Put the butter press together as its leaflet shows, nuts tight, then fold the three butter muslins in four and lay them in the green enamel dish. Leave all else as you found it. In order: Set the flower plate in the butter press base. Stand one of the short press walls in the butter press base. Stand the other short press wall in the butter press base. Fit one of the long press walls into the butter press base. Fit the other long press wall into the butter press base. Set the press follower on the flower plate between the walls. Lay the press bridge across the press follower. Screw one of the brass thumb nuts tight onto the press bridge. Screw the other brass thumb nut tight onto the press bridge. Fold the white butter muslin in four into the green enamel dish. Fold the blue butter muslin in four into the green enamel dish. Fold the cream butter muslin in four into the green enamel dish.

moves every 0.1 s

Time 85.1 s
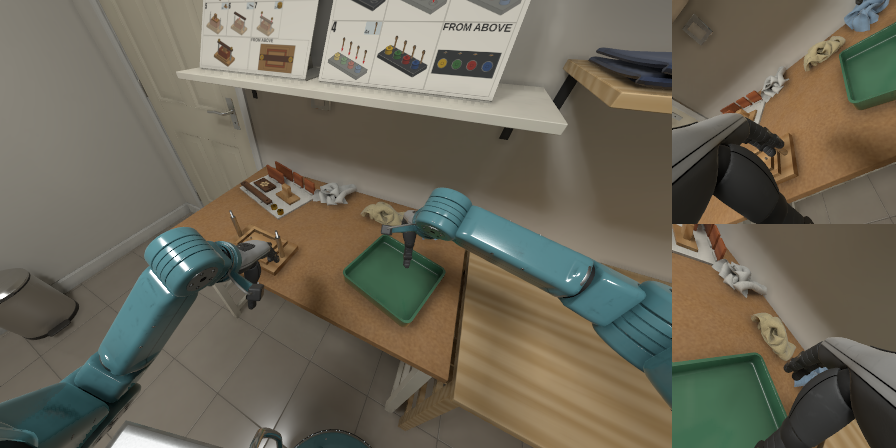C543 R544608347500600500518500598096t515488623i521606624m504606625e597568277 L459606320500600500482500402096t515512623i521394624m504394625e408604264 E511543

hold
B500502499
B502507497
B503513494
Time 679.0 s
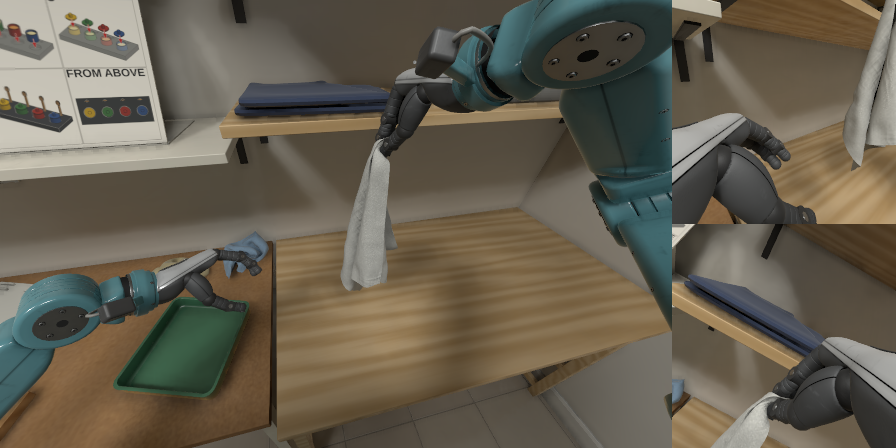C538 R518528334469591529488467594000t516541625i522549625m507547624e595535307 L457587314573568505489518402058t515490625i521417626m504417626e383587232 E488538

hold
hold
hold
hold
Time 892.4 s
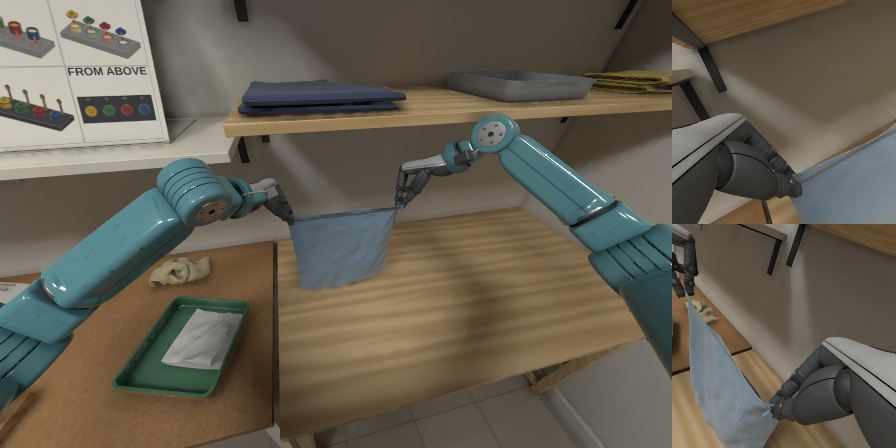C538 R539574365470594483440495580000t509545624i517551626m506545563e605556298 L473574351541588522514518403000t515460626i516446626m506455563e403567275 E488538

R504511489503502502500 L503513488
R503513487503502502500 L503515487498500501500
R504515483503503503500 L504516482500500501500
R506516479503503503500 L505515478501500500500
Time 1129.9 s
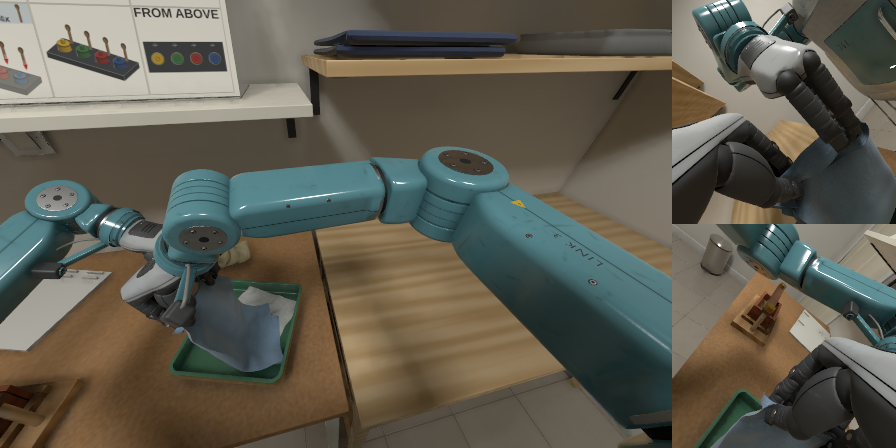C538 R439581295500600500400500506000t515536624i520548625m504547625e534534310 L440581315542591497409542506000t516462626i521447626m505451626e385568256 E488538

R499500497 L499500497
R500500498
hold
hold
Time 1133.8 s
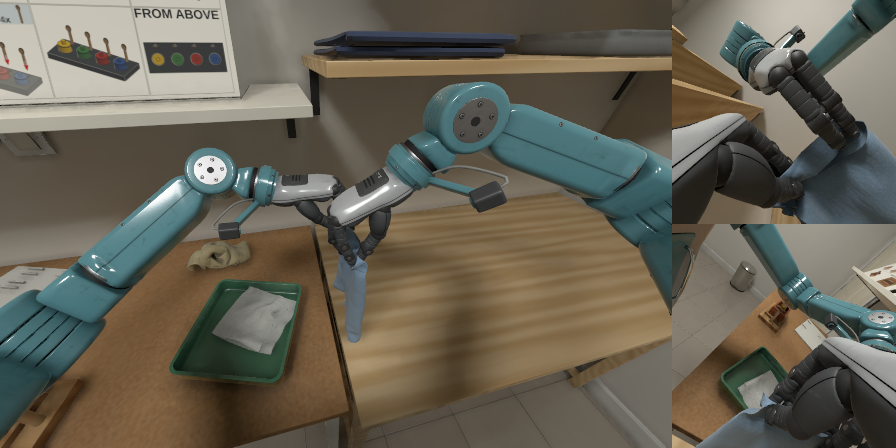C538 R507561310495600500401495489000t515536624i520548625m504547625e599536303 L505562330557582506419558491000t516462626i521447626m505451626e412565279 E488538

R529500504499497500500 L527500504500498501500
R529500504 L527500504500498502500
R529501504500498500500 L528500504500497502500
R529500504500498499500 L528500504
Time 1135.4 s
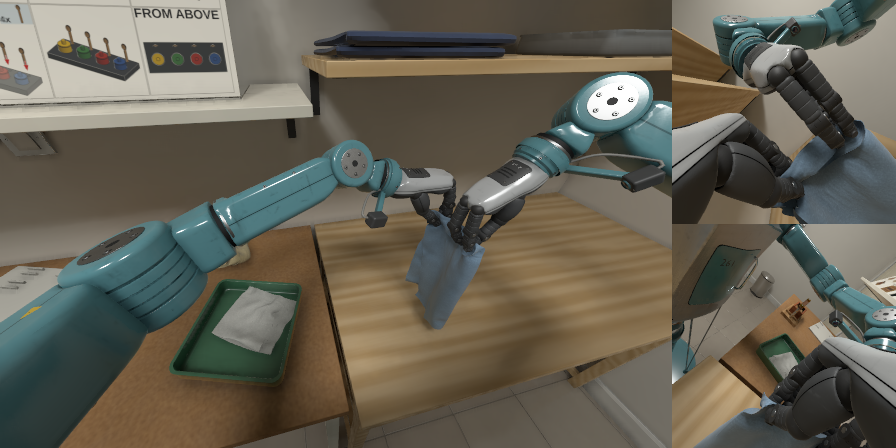C538 R555562318495600499402495479000t515536624i520548625m504547625e623540278 L551563337550586511416551482000t516462626i521447626m505451626e448547289 E488538

R520502504 L519501504500499500500e521487499
R517501504500499499500 L517501504500499500500e520490497
R515501503 L515501503500499501500e519492497
R513501503 L513501503e517493496
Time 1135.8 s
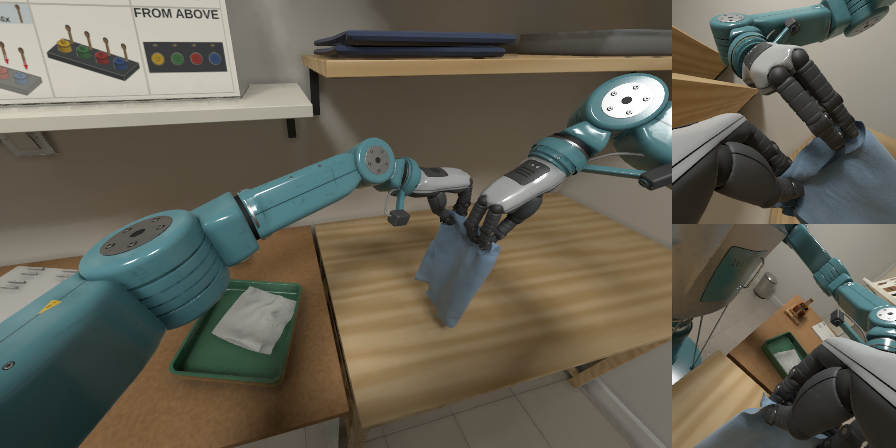C538 R562563320496600499403495477000t515536624i520548625m504547625e625540275 L558563339549587511415550481000t516462626i521447626m505451626e457542287 E488538

R512501502 L511501503e515495496
R509501502 L509500502
R506501501 L506500501500499500500
R503500501 L503500501
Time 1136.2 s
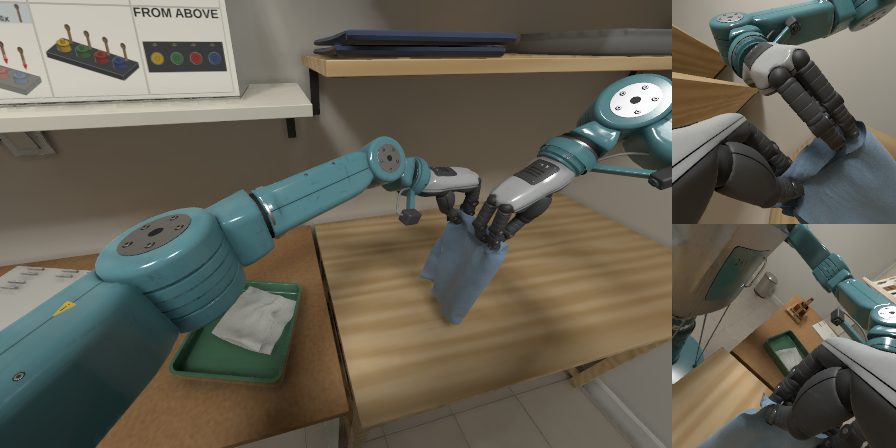C538 R566563320496600499403496478000t515536624i520548625m504547625e626540274 L561563339549587512416550480000t516462626i521447626m505451626e462541286 E488538

hold
hold
hold
hold
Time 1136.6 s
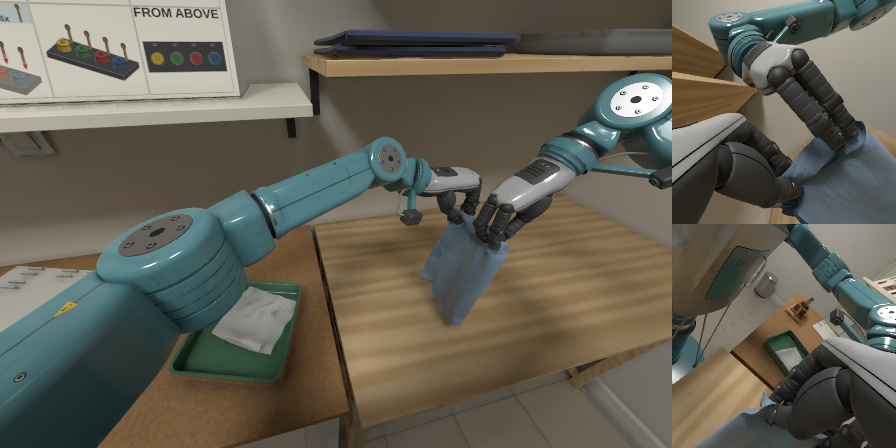C538 R566563321496600499403496478000t515536624i520548625m504547625e626540274 L561564339549587512416550480000t516462626i521447626m505451626e463541286 E488538

hold
hold
hold
hold
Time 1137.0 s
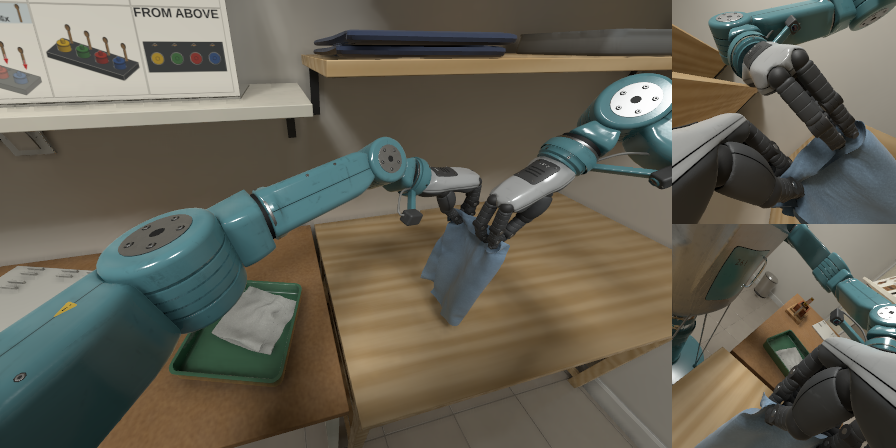C538 R566563321496600499403496477000t515536624i520548625m504547625e626540274 L561564339549587512416550480000t516462626i521447626m505451626e463541286 E488538

hold
hold
R501500500
hold
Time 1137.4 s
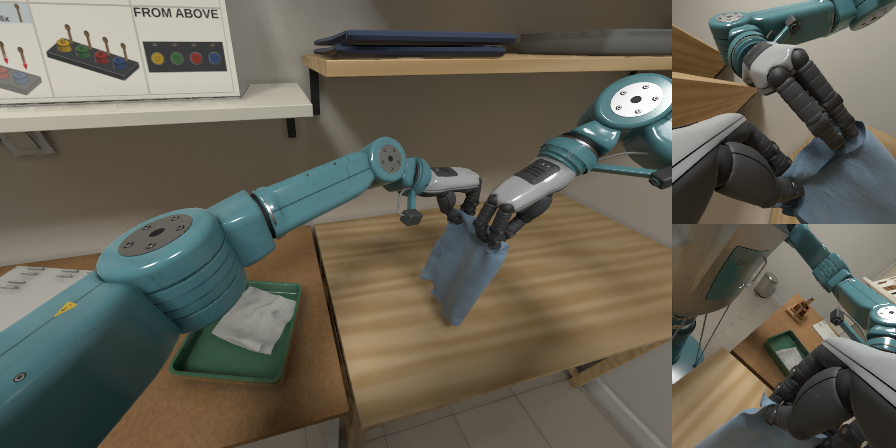C538 R566563321496600499403496477000t515536624i520548625m504547625e626540274 L561564339549587512416550480000t516462626i521447626m505451626e463541286 E488538

hold
R500500500500499501500t503526490i499484493m501490494
Rt502515496i500501500m502487489
R500500500500500500500t500489503i499522505m502486473
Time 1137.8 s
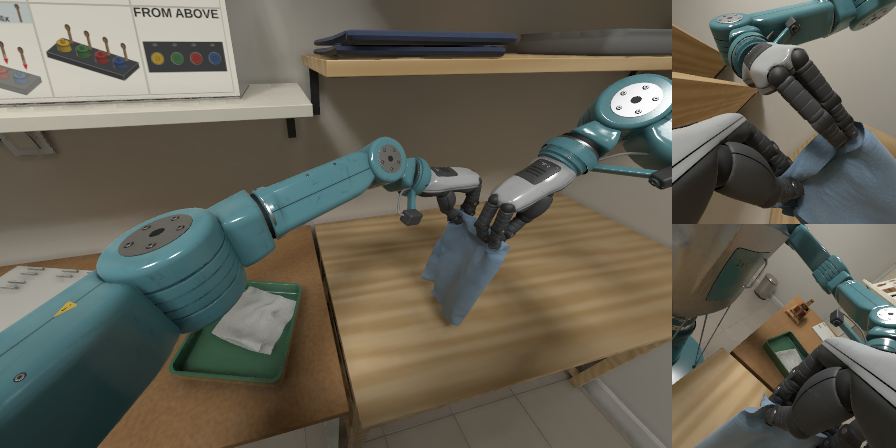C538 R566563321495600499403495477000t515535625i520550625m505546623e626540274 L561564340549587512416550480000t516462626i521447626m505451626e463541286 E488538

Rt500464501i497545502m501491458
Rt499455498i497547499m501500456
Ri496531496
Ri497519496m500506491
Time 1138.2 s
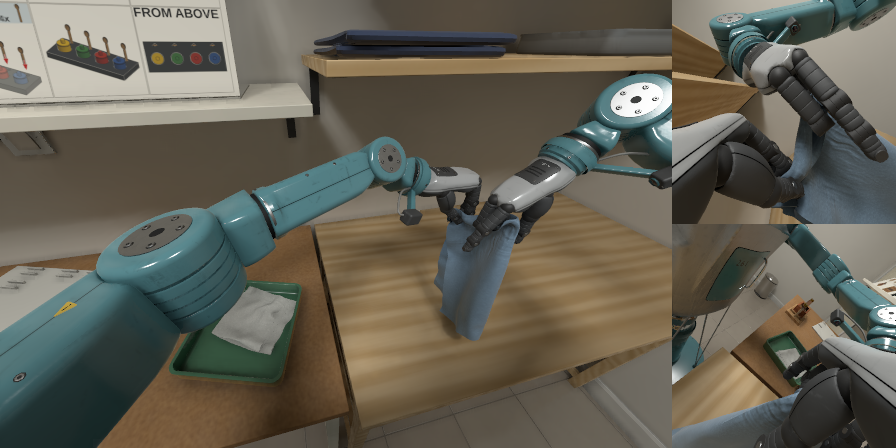C538 R566563321495600499403495477063t515492624i516599626m506542576e626540274 L561564340549587512416550480000t516462626i521447626m505451626e463541286 E488538

Rt500493498m500503497
hold
hold
R502500500499501501500t500507501i500490502 L499499499
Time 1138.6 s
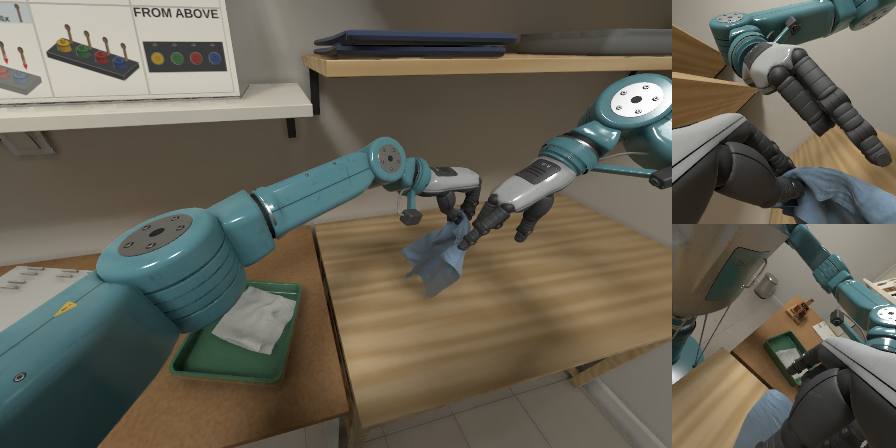C538 R566563321495600499403495477071t515488623i515605624m506544574e626540274 L561564339549587512416550480000t516462626i521447626m505451626e463541286 E488538

R505501500497503501500t500513501i500484502 L497499498500501501500
R508501501496504501500t500515501i500483501 L495498498
R511501502496505502500t500512500i500488500 L494498498500501501500
R514502503495506503500t500512500i500488500 L492497497
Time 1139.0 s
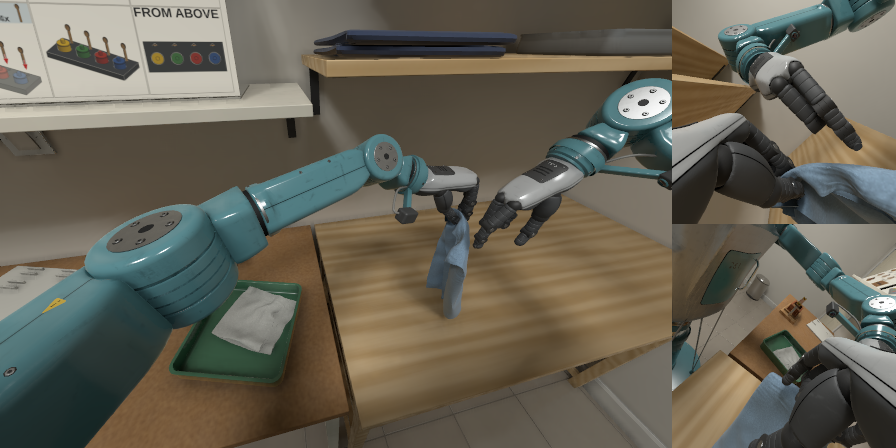C538 R570563321492599494402491484045t515505624i515586625m506544574e627540272 L559563338548587511415549481000t516462626i521447626m505451626e460540287 E488538

R515503503494506503500t500513500i500487500 L491497495499502501500
R517503503492508503500t500513500i500488500 L490496494499503501500
R519504504491509504500t500511500i500489500 L489496493e485494503
R520505504491510504500t500509500i500495500 L488495494500502501500
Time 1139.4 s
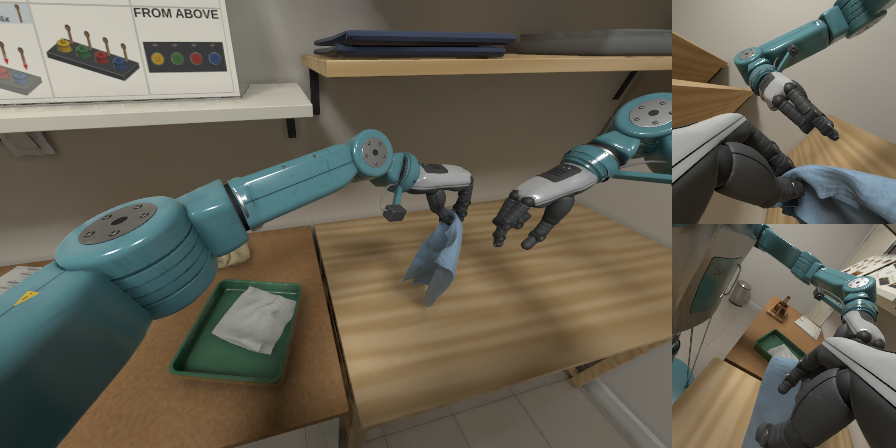C538 R577565322485597483401484497023t515519624i515571626m506544574e628541270 L555561336547588509414548484000t516462626i521447626m505451626e454539288 E488538

R518505504491510504500t500498500i500499500 L488495493499503501500
R517506504490510504500t501506499i501491498m500500499 L489495492499503501500
R515507504490511505500t500501500i500498500m500500501 L490494493500503501500
R511507503490511505500t500505499i500496499m500499500 L491494493500503502500
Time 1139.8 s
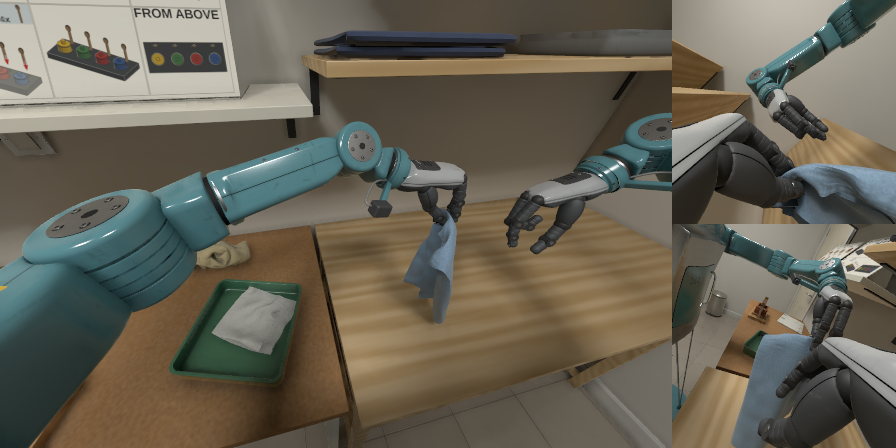C538 R584567323475593472404479515017t516523624i516567625m506544574e629541268 L550559333546589507412546487000t516462626i521447626m505451626e449537289 E488538

R508507502490510504500t500515497i501487497m500500498 L492494493e491491501
R504508502490510504500t500502500i500499500m500500501 L492494493499502501500e490489500
R502509502490511505500t501509498i501493498m500500499 L492494493499503502500e492489499
R501508501491511505500t500493502i499509502m500500502 L494494493500503502500
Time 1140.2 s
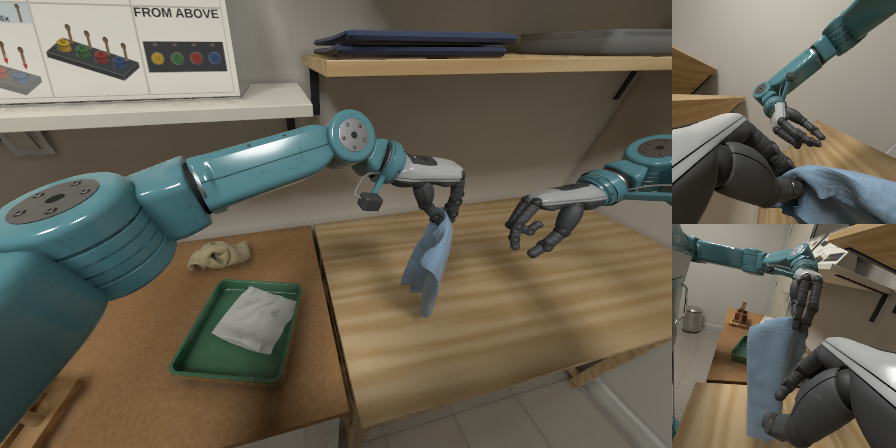C538 R585570324464586464409476533006t516531623i517560623m506543573e629542267 L547556330544590505411544490000t516462626i521447626m505451626e445533289 E488538

R501509501491511504500 L494494493500502502500
R501510502490510504500m500500501 L494494492500502502500
R501511503490510505500 L494493493500503501500
R500512503490511505500 L494493493500503501500
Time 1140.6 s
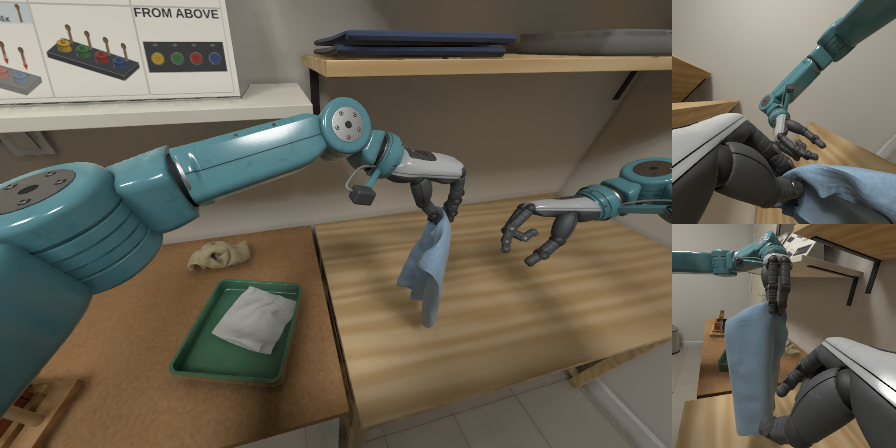C538 R585574325452577458417476550016t515525625i516568625m506544574e630543265 L544554326542591504410542493000t516462626i521447626m505451626e442531288 E488538

R500513503490511505500 L495494492499502502500
R500513504491510505500 L495493491499502502500
R499514504491510505500 L495493492500503502500
R498514504490511505500 L495493493
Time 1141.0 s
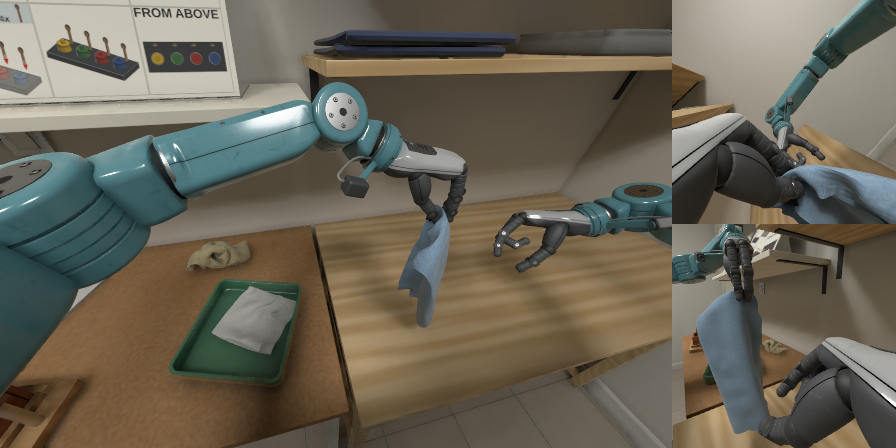C538 R584580326440567456428478566017t515524625i516568625m506544574e630543264 L542551323540592502408540496000t516462626i521447626m505451626e440528288 E488538

R498514504490510504500 L496493492500502501500
R499511503493508503500 L497495494500502501500
R499508502496505502500 L499497497
R499505501497503502500 L499498498499501501500
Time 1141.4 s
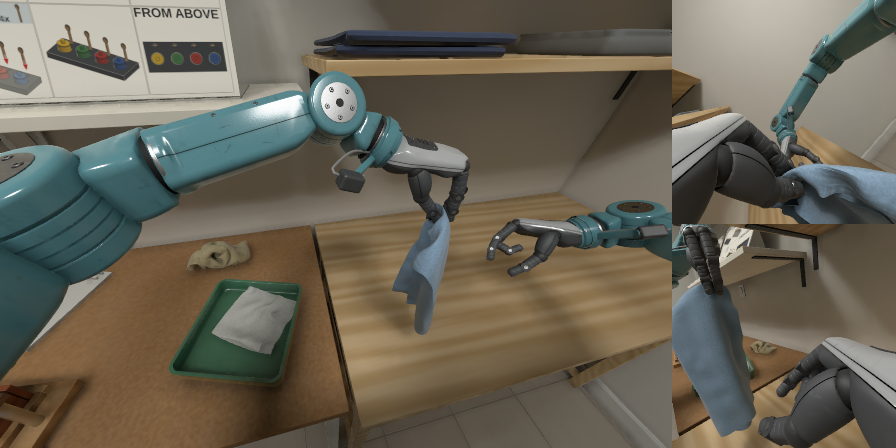C538 R583584327433560457436482575017t515524625i516568625m506544574e630544263 L541549321539592501408539498000t516462626i521447626m505451626e439527288 E488538

R498505502497503502500 L499498497
R498505502497503501500 L499497497500501501500
R499505501497503501500 L499497497
R499506501497504502500e500503499 L499497497
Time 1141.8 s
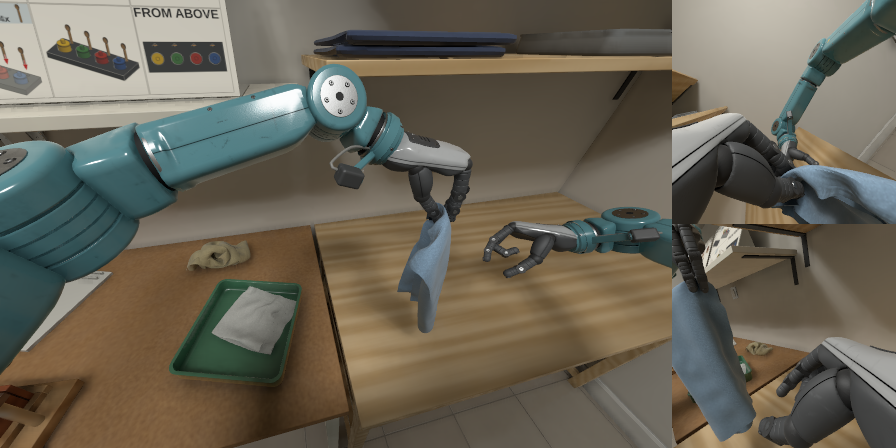C538 R582586328429556457440485578017t515524625i516568625m506544574e630545263 L540548319538593500407538499000t516462626i521447626m505451626e439526288 E488538

R499508502496505502500e500506498 L499497497500501501500
R498509502495505502500e500512498 L499496497
R498509502495506503500e500513496 L499496496500501501500
R498513503493508503500e500515495 L499496495500502501500
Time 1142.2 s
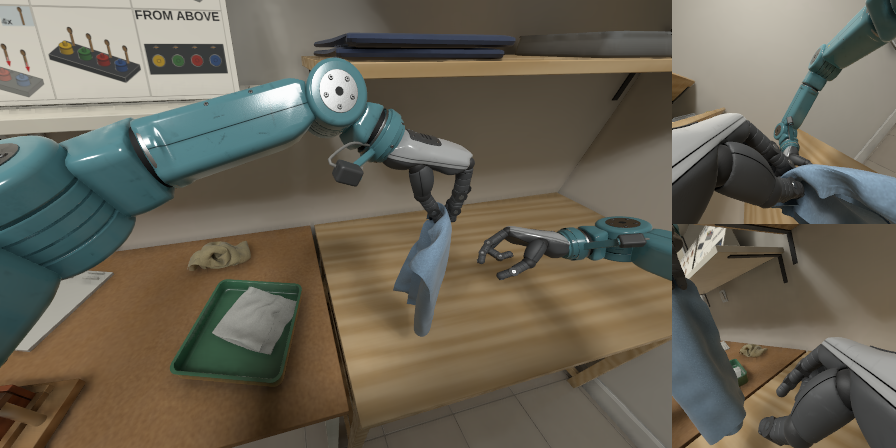C538 R581589329425551459446488583017t515524625i516568625m506544574e630549263 L540547318536593500407536501000t516462626i521447626m505451626e438525288 E488538

R498516504492510504500e500514496 L499495494500502501500e498492499
R497516505492509504500e500513497 L499494494500502501500e499489497
R495513505493508504500e499513497 L499493494500502501500e500489498
R495511504494507503500e499512497 L500495494e501492498
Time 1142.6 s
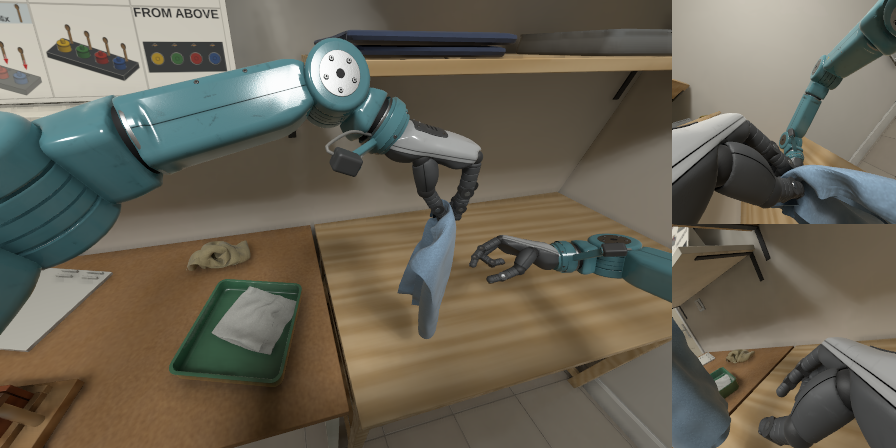C538 R579595331417542463458495591017t515524625i516568625m506544574e630554261 L539544315535594499406535503000t516462626i521447626m505451626e438521286 E488538

R497511502495506503500e499510497 L500496495500501501500
R498509502496504502500e499508498 L500497497500501501500
R498507502496503501500e499508498 L500497497
R498504502498502501500
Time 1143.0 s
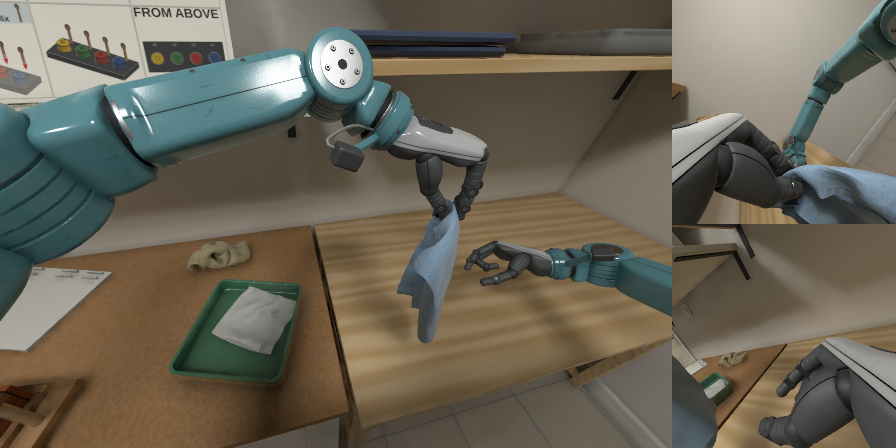C538 R578598332414538466463500593017t515524625i516568625m506544574e630558259 L539542314534594499406534504000t516462626i521447626m505451626e438519286 E488538

L500499499
R500500500
hold
hold
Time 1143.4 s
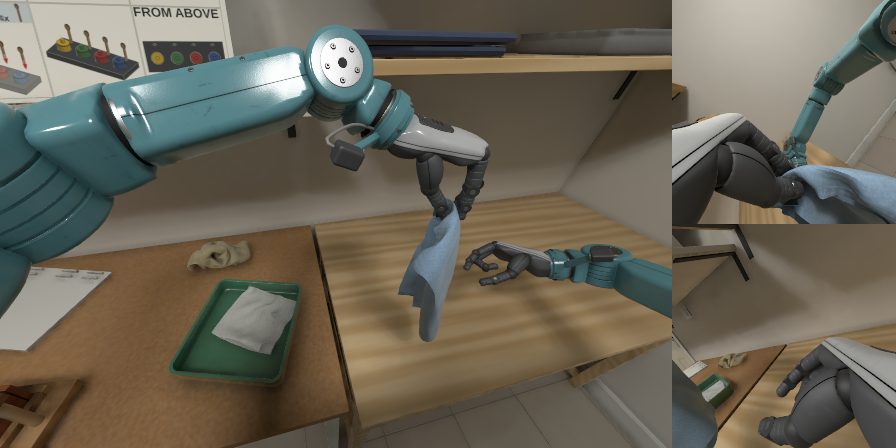C538 R578598332414537466463500593017t515524625i516568625m506544574e630558259 L539542313534594499406534504000t516462626i521447626m505451626e438519286 E488538

hold
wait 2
Rt500501500
R498500497499501500500t500495500i500506500
R496500494499502501500t500490500i500511500
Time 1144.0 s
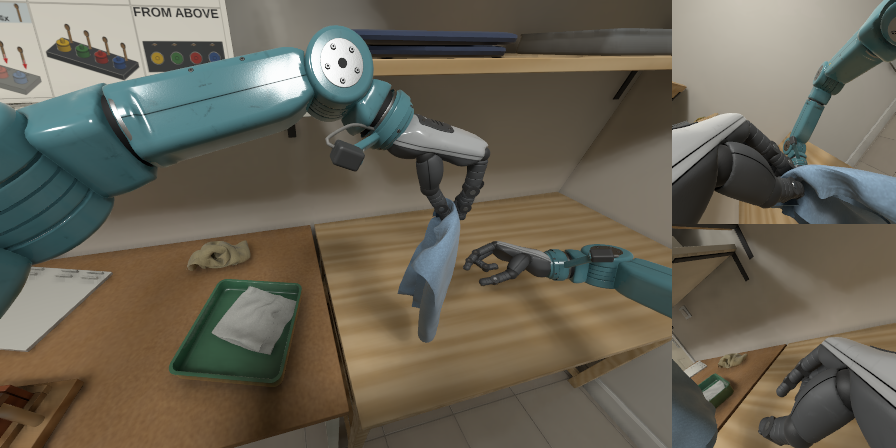C538 R578598332413537467464500593018t515524625i516569625m506544574e630557259 L539542313534594499406534504000t516462626i521447626m505451626e438519286 E488538

R494500490500502502500t500484500i500516500
R492501488500502502500t500487500i500513500
R490501485499503502500e503506480
R488500483499504503500e501515473
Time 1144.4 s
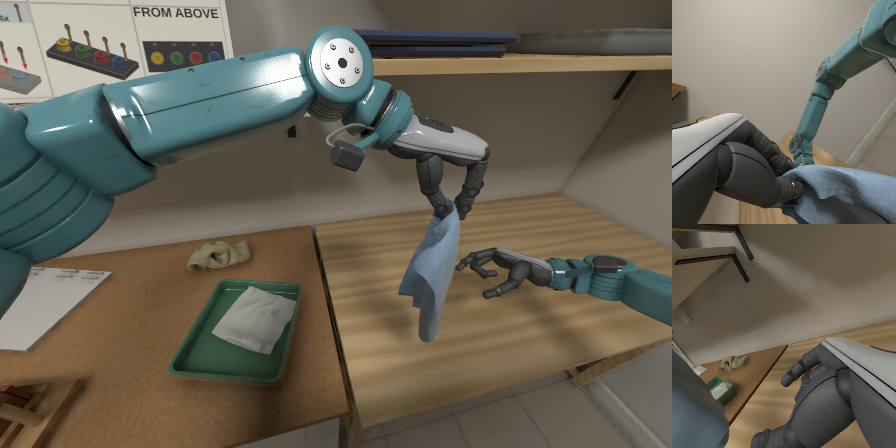C538 R574598327411535469467500595041t515509625i516585625m506544574e631557253 L539542313534594498406534504000t516462626i521447626m505451626e438519286 E488538

R488501482499505503500e500517471
R487501484499505503500e498518473
R487501486499504503500e496519475
R486500487499504503500e494519477
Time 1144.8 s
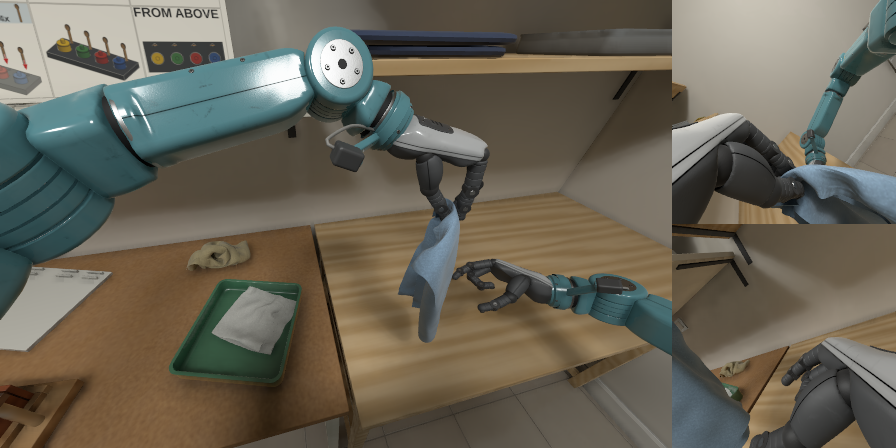C538 R569598320408530475474500597043t515507625i516586625m506544574e631565241 L539542314534594498406534504000t516462626i521447626m505451626e438519286 E488538

R485501489499504503500e493518480
R484501491499504503500e493517482
R483502493499503502500e492517486
R483502494500502501500e493514490
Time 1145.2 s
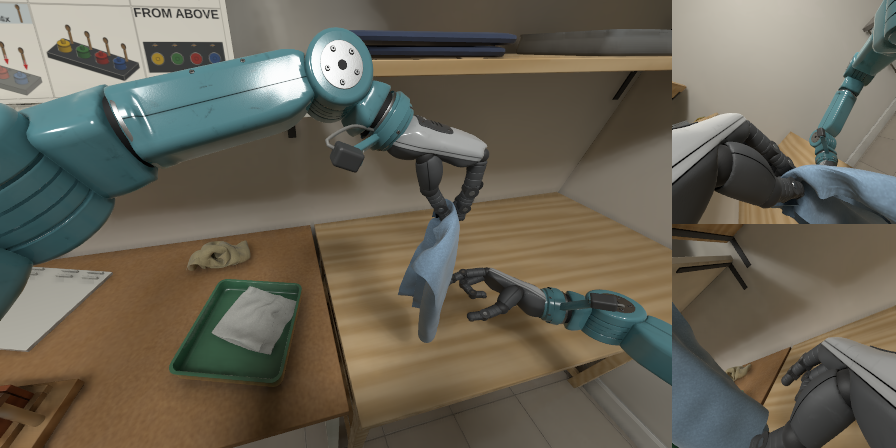C538 R562599316406527480480501598043t515507625i516586625m506544574e627573234 L539543314534594498406534504000t516462626i521447626m505451626e438519286 E488538

R482502495500501501500e495509495
R482504496
R482505496
R482505496
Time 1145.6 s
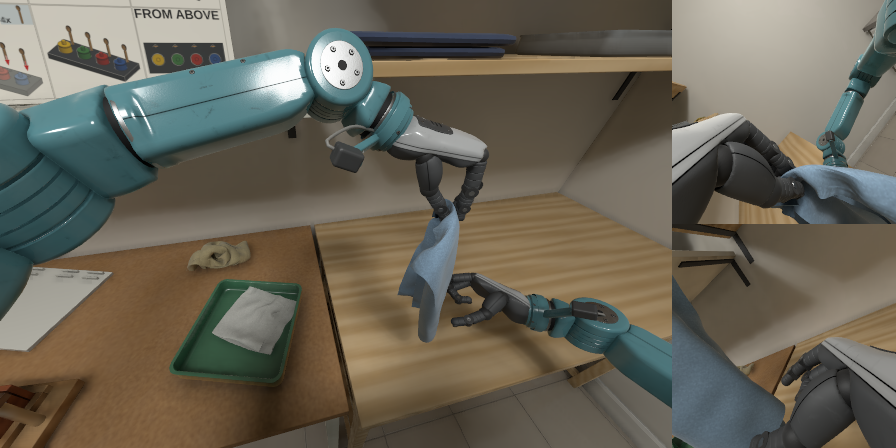C538 R554600315405526481480500598043t515507625i516586625m506544574e626576233 L539543314534594499406534504000t516462626i521447626m505451626e438519286 E488538

R483505497
R486505498
R490504499
R493503499
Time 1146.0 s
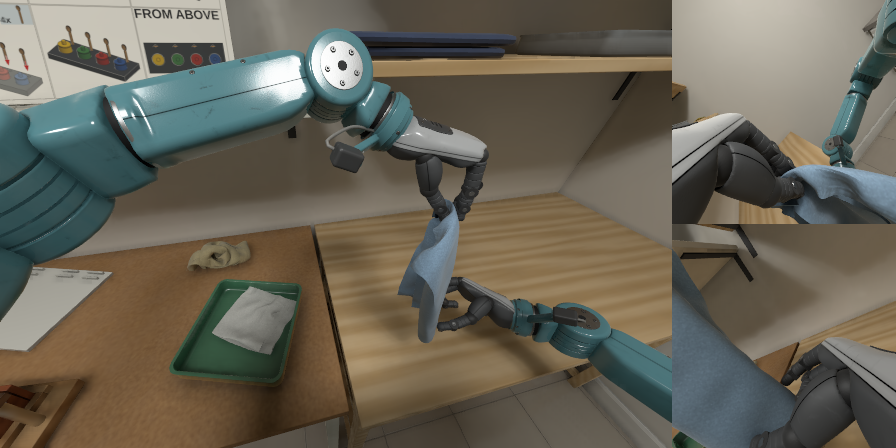C538 R548602314405526481480500598043t515507625i516586625m506544574e625577234 L539543314534594499406534504000t516462626i521447626m505451626e438519286 E488538

R496502499
hold
hold
hold
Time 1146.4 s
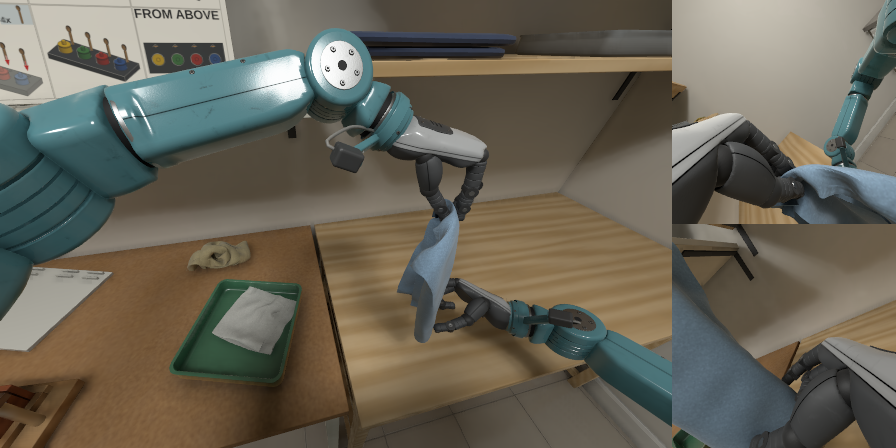C538 R547603313405526481480500598043t515507625i516586625m506544574e625578234 L539543314534594499406534504000t516462626i521447626m505451626e438519286 E488538

hold
Le502508503
Le502512504
Rt500504500i500494500
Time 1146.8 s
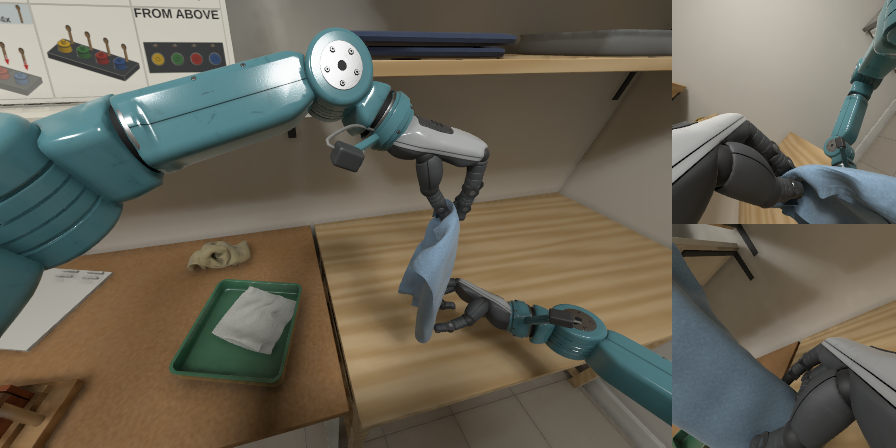C538 R547603313405526481480500598043t515507625i516586625m506544574e625578234 L539543314534594498406534504000t516462626i521447626m505451626e439521287 E488538

R501500500t500510500i500489500 L499500500500499500500
R502499500t500510500i500488500 L498499500500497500500
R502500500500501500500t500510500i500489500 L497500501500496500500
R502500500t500509500i500495500 L496500501500496500500
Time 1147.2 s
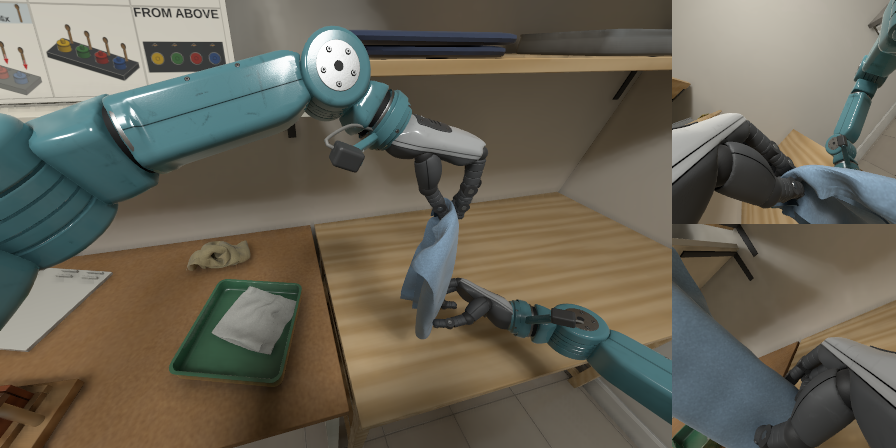C538 R548602313405526481481500598026t515517625i516574626m506543574e625577234 L539542314534594500406534501000t516462626i521447626m505451626e437521286 E488538

R502500500t500502499i500495499 L496501501500495500500
R503500500t501514497i501483496m500500498 L495500501500494500500
R503500501500501500500t502524493i503473492m500500497 L495500501500493500500
R503500501t502525493i503475492m500500497 L495500501500493500500
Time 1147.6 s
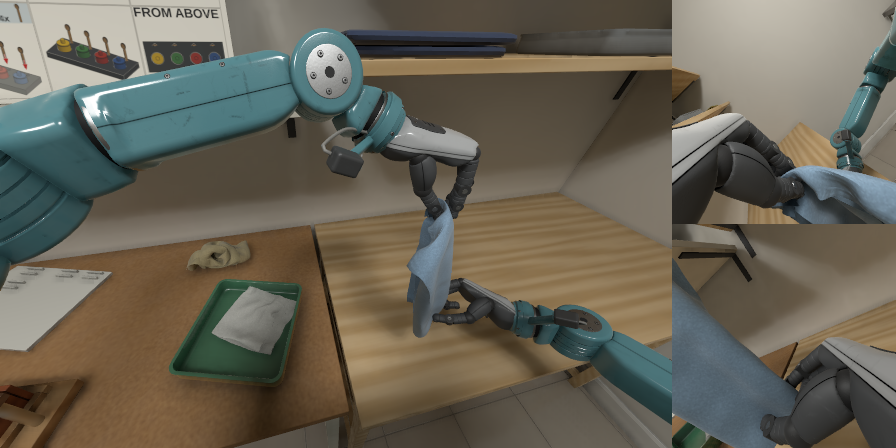C538 R549602313405526482482500598003t516532622i517556622m506543572e625577233 L537542314534594503406534493000t516462626i521447626m505451626e433518285 E488538

R503500500500501500500t501513496i502488496m500500497 L494500501500492500500
R504500500500501500500t500503499i500498500m500500497 L493501502500491501500
R504499500500501500500t500500501i500500501m500500497 L493500502500490500500
R503500500500501500500t499498501i499502502m500500497 L493500502500489500500
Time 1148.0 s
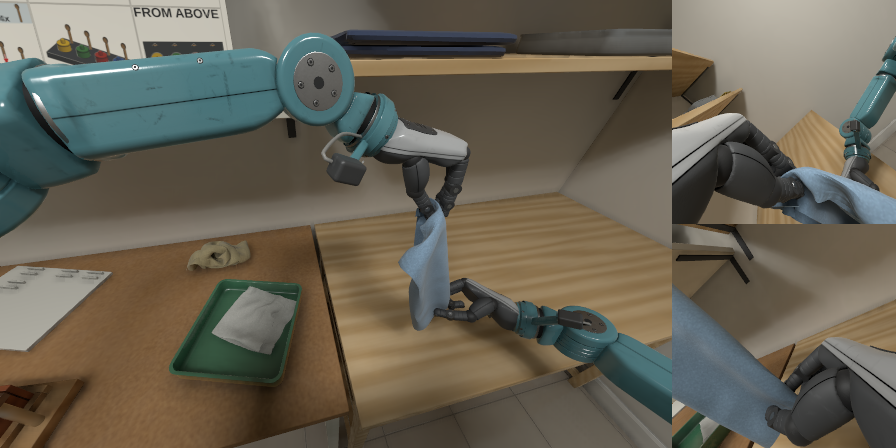C538 R550602314405526484483500599000t516536622i517552622m506544569e625577232 L534543315533594507408534481000t516462626i521447626m505451626e429513283 E488538

R503500499500502500500t499497501i499503502m500500497 L492500502500488500500
Rt499498501i499503502m500500497 L491500502500488500500
R502499500500501500500t499497501i499503501m500501499 L491500502500488500500
R502500500500501500500i500502501m500500501 L492501502500487500500
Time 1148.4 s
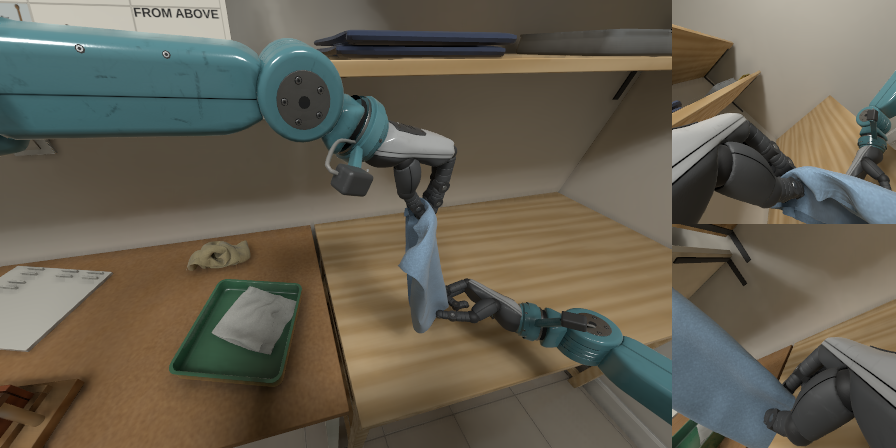C538 R551602314405526486485500599001t515533623i516555624m506544566e625577230 L530543316532594513413534465000t516462626i521447626m505451626e426503277 E488538

R502500499500502500500t500498501m500500503 L493501503500487501500
Ri500502501m500499503 L492500502500487501500
R500500499500502500500t500495501i499510501m500500506 L492500502500487500500e508473480
R500500499500502500500t500492501i499513501 L492500503500488500500e507480484
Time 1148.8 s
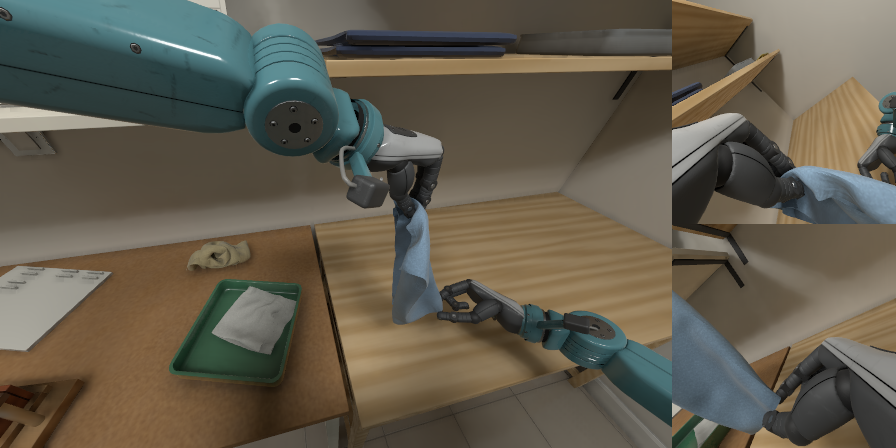C538 R552602313404526488488500599006t515531624i516559625m506543570e625577229 L527543318528594519421534449000t516462626i521447626m505451626e429491269 E488538

Rm500500505 L495501502500492500500e504490491
Rm500500502 Le502497497
hold
hold
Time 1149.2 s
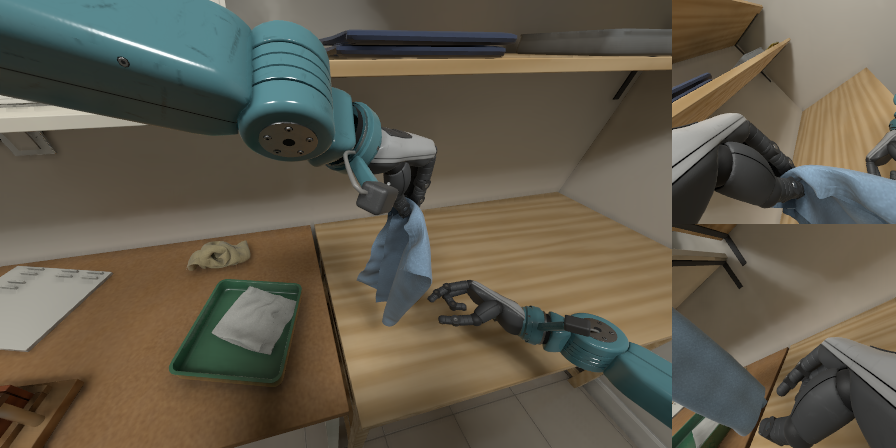C538 R552602313404526489489500599018t515524625i516570626m506544574e625577228 L525543318527594521425534443000t516462626i521447626m505451626e430488266 E488538

hold
L500500500
hold
hold
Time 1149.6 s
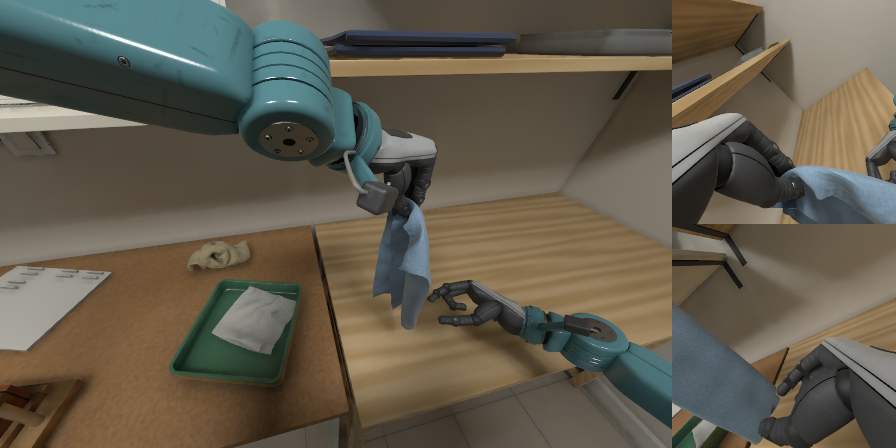C538 R552602313404526489489500599018t515524625i516570626m506544574e625577228 L525543318527594521425534443000t516462626i521447626m505451626e430488267 E488538

hold
hold
hold
hold
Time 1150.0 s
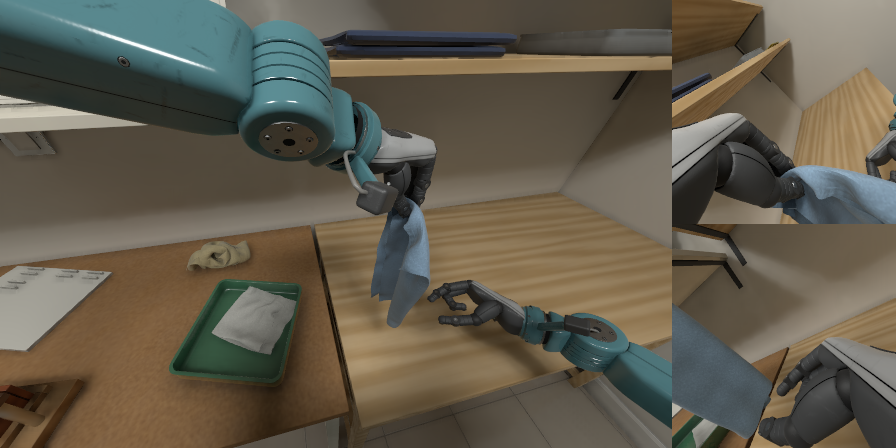C538 R552602313404526489489500599018t515524625i516570626m506544574e625577228 L525543318527594521425534443000t516462626i521447626m505451626e430488267 E488538

hold
hold
hold
hold
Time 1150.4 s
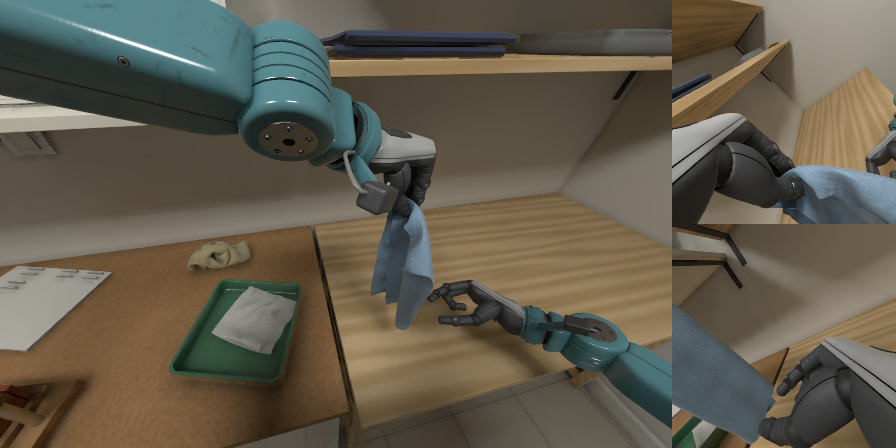C538 R552602313404526489489500599018t515524625i516570626m506544574e625577228 L525543318527594521425534443000t516462626i521447626m505451626e430489267 E488538

hold
hold
hold
hold
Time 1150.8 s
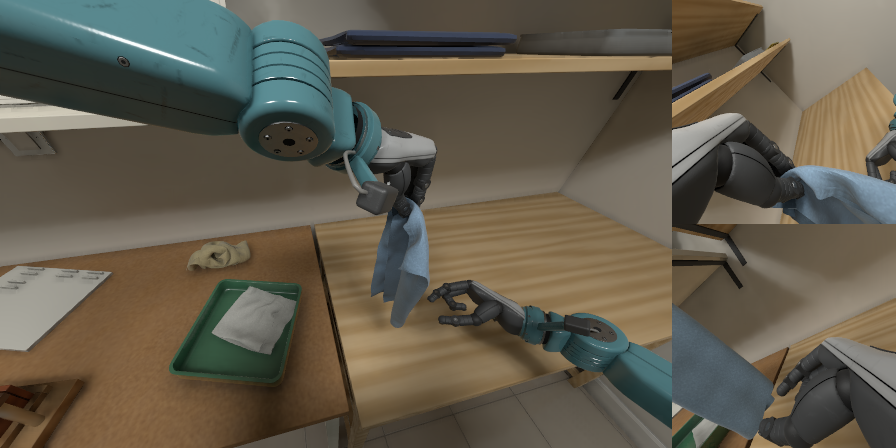C538 R552602313404526489489500599018t515524625i516570626m506544574e625577228 L525543318527594521425534443000t516462626i521447626m505451626e430489267 E488538

hold
hold
hold
hold
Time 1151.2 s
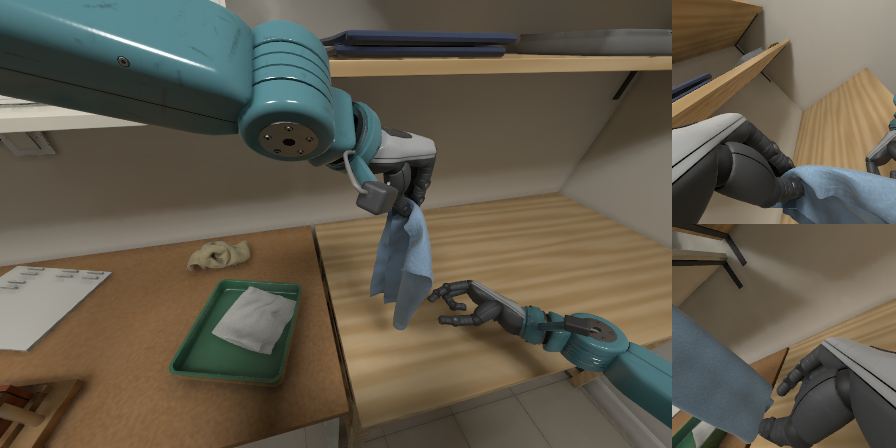C538 R552602313404526489489500599018t515524625i516570626m506544574e625577228 L525543318527594521425534443000t516462626i521447626m505451626e430489267 E488538

hold
hold
hold
hold
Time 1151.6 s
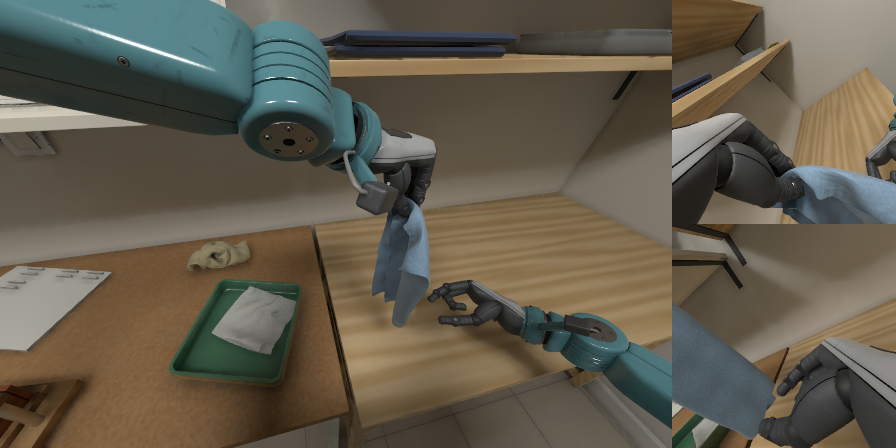C538 R552602313404526489489500599018t515524625i516570626m506544574e625577228 L525543318527594521425534443000t516462626i521447626m505451626e430489267 E488538

hold
hold
hold
hold
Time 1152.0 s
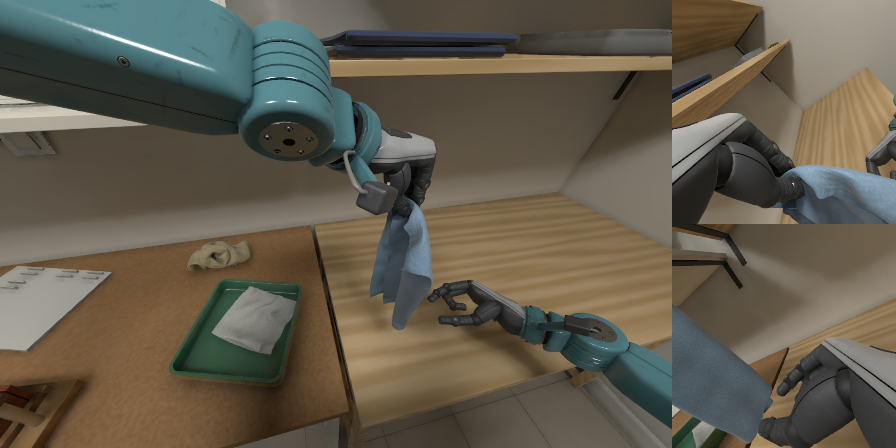C538 R552602313404526489489500599018t515524625i516570626m506544574e625577228 L525543318527594521425534443000t516462626i521447626m505451626e430489267 E488538

hold
hold
hold
hold
hold
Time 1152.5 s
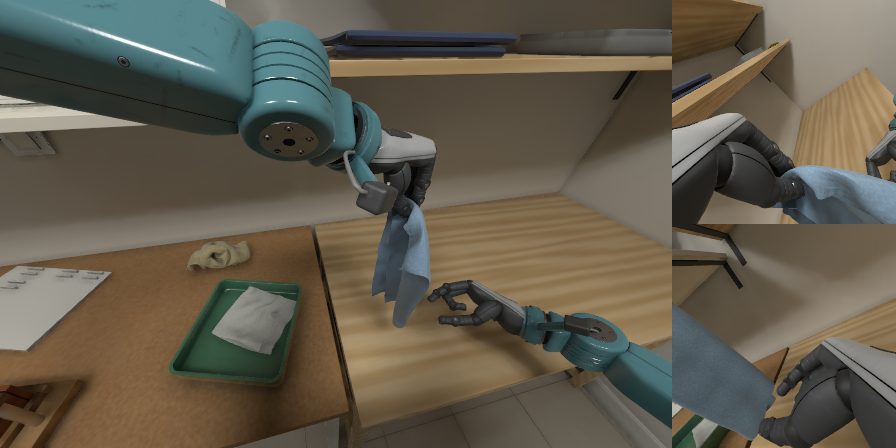C538 R552602313404526489489500599018t515524625i516570626m506544574e625577228 L525543318527594521425534443000t516462626i521447626m505451626e430489267 E488538

L499500500500499500500
R499500499500501500500 L498500501500497500500e500500500
L498500501500496500500e498502501
R499500499500501500500 L497500501500495500500e498501501
